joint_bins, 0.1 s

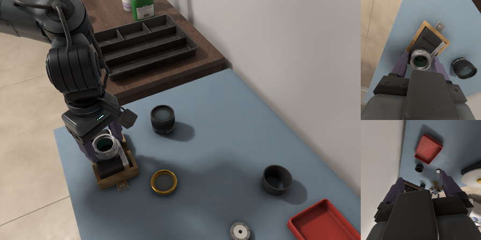R joints 46 39 -51 79 -72 -6 165, 529 -172 217, 7 53 -85, -78 -50 -37, 94. L joints -19 39 -18 114 -71 -60 -143, 215 270 70, 0 0 -100, 91 42 0, 62. Torso joints 590. Base. Camera 212 -117 552, 28 59 -76, 89 -45 -1

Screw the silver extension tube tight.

128 128 128 128 128 128 128 255 124 119 138 127 124 123 162 168 128 128 128 128
